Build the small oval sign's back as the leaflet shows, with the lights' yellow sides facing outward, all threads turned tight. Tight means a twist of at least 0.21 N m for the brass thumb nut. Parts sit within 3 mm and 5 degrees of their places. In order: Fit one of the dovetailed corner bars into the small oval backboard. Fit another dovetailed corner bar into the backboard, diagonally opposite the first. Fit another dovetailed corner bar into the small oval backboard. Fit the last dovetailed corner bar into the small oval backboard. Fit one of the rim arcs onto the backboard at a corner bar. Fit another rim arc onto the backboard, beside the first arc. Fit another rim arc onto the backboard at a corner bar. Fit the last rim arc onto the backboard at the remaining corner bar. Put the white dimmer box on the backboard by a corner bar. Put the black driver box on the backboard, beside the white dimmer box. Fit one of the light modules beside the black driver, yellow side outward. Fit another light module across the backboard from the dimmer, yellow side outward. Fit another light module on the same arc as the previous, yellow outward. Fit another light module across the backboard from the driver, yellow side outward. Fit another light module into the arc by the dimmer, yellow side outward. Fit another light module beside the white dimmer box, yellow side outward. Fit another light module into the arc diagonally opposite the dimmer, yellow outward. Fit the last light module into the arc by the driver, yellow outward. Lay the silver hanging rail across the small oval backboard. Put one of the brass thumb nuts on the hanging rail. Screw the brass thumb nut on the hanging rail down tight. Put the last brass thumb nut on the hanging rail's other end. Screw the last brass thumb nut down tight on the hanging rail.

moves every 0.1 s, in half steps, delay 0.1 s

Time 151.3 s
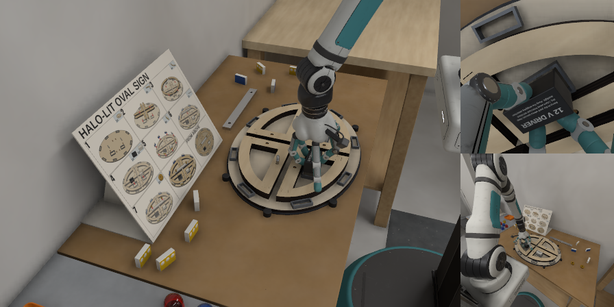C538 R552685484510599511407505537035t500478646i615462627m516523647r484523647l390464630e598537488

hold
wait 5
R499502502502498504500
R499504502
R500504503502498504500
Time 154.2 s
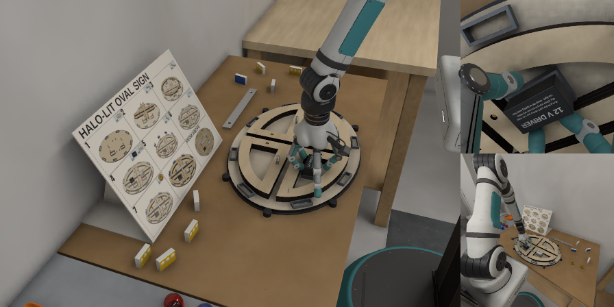C538 R552689484506599513406501535051t500464648i615462627m519525645r479528647l390464630e596539487

Rm500505503
Rm498503503
Rm496502502
Rm496503502
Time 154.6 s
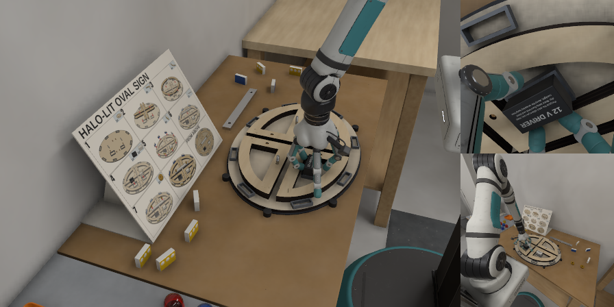C538 R552689483506599513406501535047t500466648i615462627m517523646r481526647l390464630e596539487

Rt500500501m497505503
Rm500507503
R499492504t500508498i498501503m503501501r502497500l497499499
R495468503500500500500t500511498r505494500
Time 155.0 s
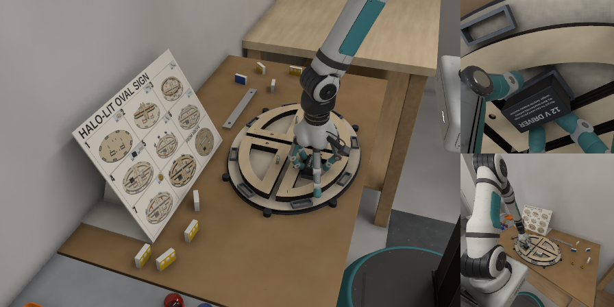C538 R552688484506599513406501535047t500467649i615462627m515525647r481526647l388464629e597538487

R470456492499496502500t500510498r506492500
R430462477497490503500t500507499r504495499
R398480465497484503500t500502499m499498499
R382494459496478505500t500506497i498501502m495493497r503496497l501500501
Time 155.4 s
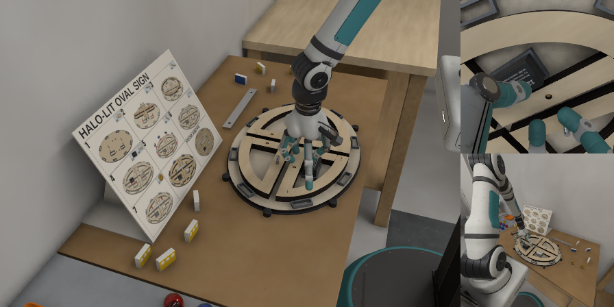C538 R539680479503599512404499529034t500478646i613463629m517524647r486519646l388463630e597538486

R379500456496476507500t500501500i501500500m499498499r500499500l500500499
R381502457496474510500m498497500r501499501
R381502457496474510500m499498502
R379502456496472510500m498498501
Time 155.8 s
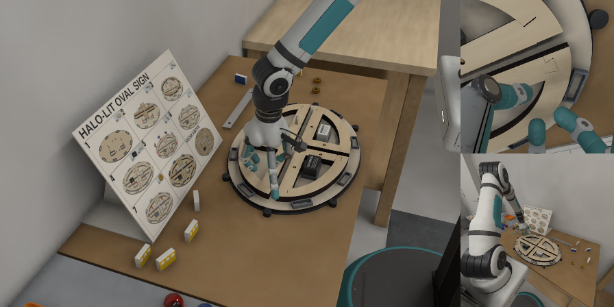C538 R513680469495599510401494510029t500479646i612464630m514520646r487518647l391464633e587548482

R382504459496474510500t500502499m499499499r501498499
R387506463496478510500t500500501m499498500r500499500l498499498
R400510466498482509500t500500501r499500500
R416516472499486507500r500501500
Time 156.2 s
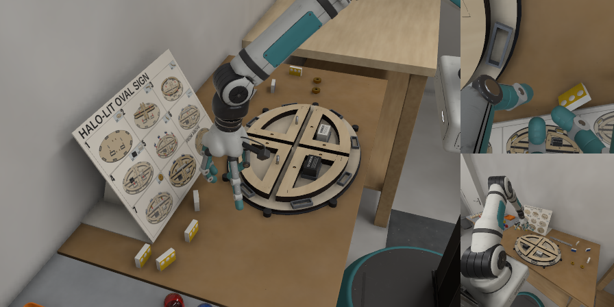C538 R489681460488599507401488493026t500479647i612464630m513518647r488517646l392465633e578561478

R436522479499490507500m499499500
R459530489499494504500t500500499l496499496
R478526494
R492514501l497499498
